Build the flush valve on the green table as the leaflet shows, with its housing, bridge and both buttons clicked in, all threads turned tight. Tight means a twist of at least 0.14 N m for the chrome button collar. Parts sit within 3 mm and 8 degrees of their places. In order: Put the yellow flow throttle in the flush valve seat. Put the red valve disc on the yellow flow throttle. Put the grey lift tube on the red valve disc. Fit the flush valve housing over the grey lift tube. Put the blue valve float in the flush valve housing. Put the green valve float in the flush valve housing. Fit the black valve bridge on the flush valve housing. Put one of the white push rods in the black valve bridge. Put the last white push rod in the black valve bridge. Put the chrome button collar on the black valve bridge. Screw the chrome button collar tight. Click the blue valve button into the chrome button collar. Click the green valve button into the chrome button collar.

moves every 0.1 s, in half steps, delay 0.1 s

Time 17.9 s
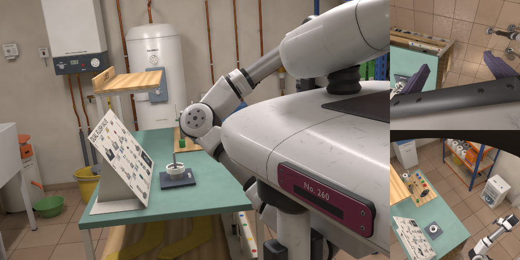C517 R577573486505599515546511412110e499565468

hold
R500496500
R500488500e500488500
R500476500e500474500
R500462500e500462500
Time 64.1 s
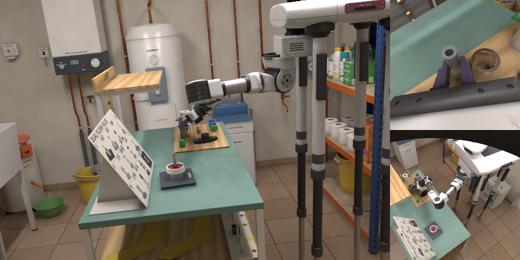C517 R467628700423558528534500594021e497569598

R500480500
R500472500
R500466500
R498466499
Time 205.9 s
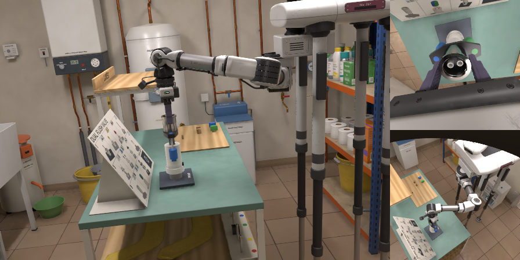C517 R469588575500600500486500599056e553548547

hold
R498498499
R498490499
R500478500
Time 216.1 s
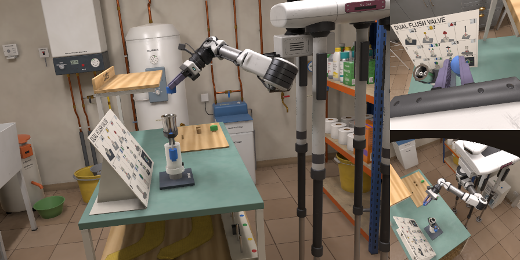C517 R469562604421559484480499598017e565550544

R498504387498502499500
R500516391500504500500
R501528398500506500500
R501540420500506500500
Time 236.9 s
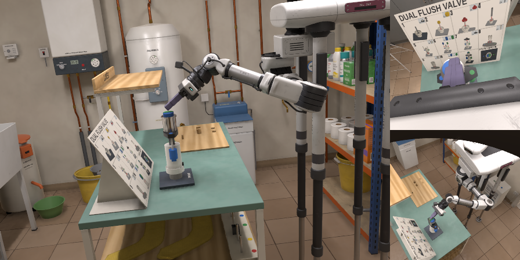C517 R466577577422561491488500599000e588571541

R500514500501500498500
R498520499500500496500
R496526500501500494500
R496530500502500492500
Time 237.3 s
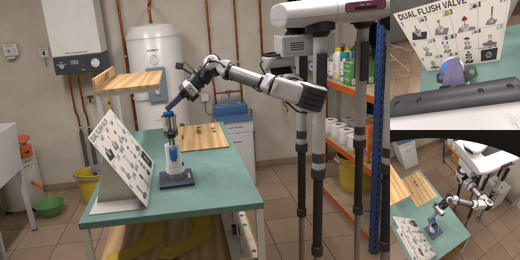C517 R467578577421561490488500599000e588571541

R496534500
R496536498503500490500
R495540497
hold
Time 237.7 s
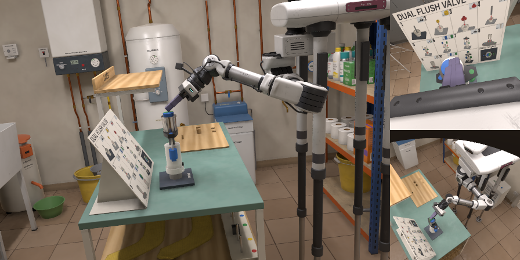C517 R467578577422561491489500599000e587572541

hold
hold
R496524498502500492500
R498510499502500496500
R498500499501500498500
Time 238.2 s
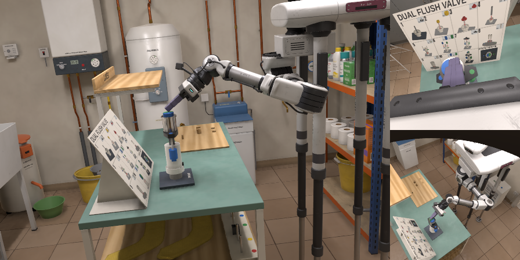C517 R467578577421561491489500599000e588572541

R500492500
R500484500
R502478501500500500500
R505468503
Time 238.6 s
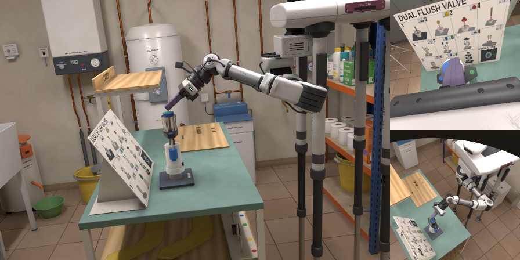C517 R466577577422561491489500599000e588571541

R514456507500500500540
R531452515500500500540
R549454522500500500540
R558458526500500500540
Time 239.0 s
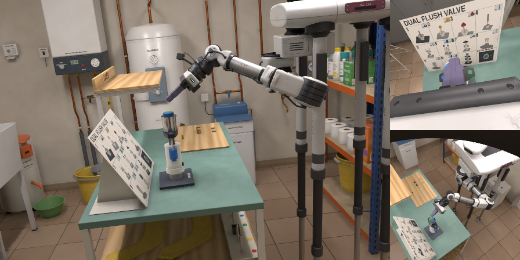C517 R470568579421561491489500599000e589566541

R561462530500500500540
R554468527500500500540
R545472522500500500539
R532480516
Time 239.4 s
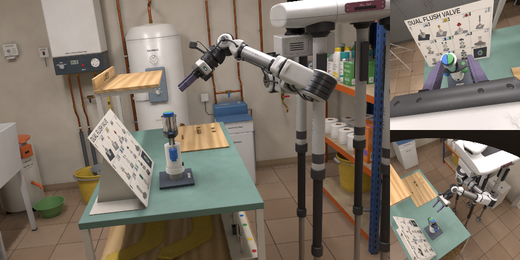C517 R482560584421561491489500599055e596562542

R520488510
R509496504
hold
hold
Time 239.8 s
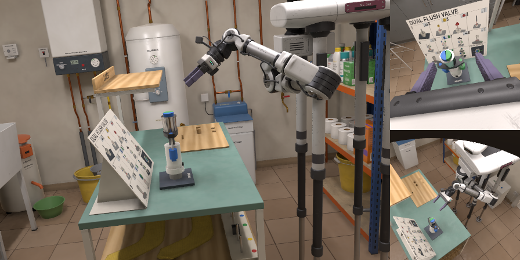C517 R487557587421561491489500599080e599561542

hold
hold
hold
hold
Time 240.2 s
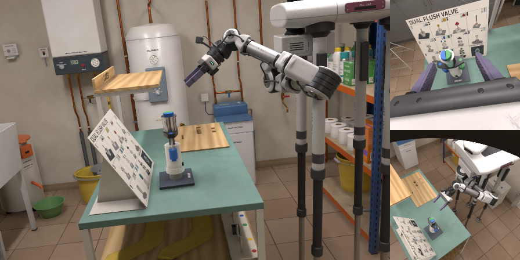C517 R487557587421561491489500599080e599561542

hold
hold
hold
hold
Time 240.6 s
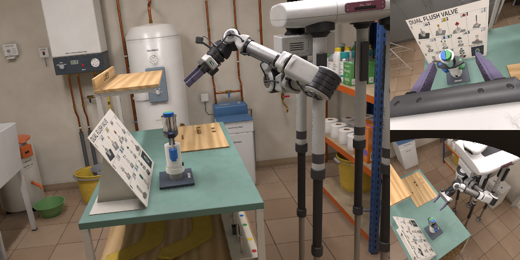C517 R487557587421561491489500599080e599561542

done
